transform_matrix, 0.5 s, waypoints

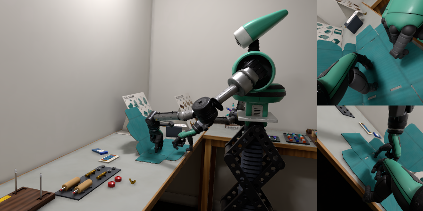R 350 80 822, 13 3 -99, 96 24 14, 25, tips 16 19 106, 17 74 108, 6 44 75, -10 40 66, -21 39 60. L 487 75 818, 2 0 -100, 3 100 0, 48, tips 15 -15 125, 24 -78 126, 7 -79 125, -10 -40 66, -22 -39 59. Base. Camera 128 1681 1292, 22 -97 -14, -97 -23 5
right matrix: -0.237 0.962 0.134 0.350 0.972 0.236 0.025 0.080 -0.007 0.136 -0.991 0.822; gripper: 0.025; thumb: 0.016 0.019 0.106; index: 0.017 0.074 0.108; middle: 0.006 0.044 0.075; ring: -0.010 0.040 0.066; little: -0.021 0.039 0.060
left matrix: -1.000 0.025 0.016 0.487 0.025 1.000 -0.004 0.075 -0.016 -0.004 -1.000 0.818; gripper: 0.048; thumb: 0.015 -0.015 0.125; index: 0.024 -0.078 0.126; middle: 0.007 -0.079 0.125; ring: -0.010 -0.040 0.066; little: -0.022 -0.039 0.059
base: 0.000 0.000 0.000

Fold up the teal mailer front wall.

right matrix: -0.226 0.965 0.133 0.352 0.974 0.224 0.029 0.080 -0.002 0.136 -0.991 0.811; thumb: 0.016 0.020 0.106; middle: 0.006 0.043 0.075; little: -0.021 0.039 0.059
left matrix: -1.000 0.026 0.004 0.482 0.026 1.000 -0.002 0.078 -0.004 -0.002 -1.000 0.798; gripper: 0.055; thumb: 0.020 -0.012 0.125; index: 0.024 -0.084 0.126; middle: 0.007 -0.080 0.125; little: -0.021 -0.040 0.059
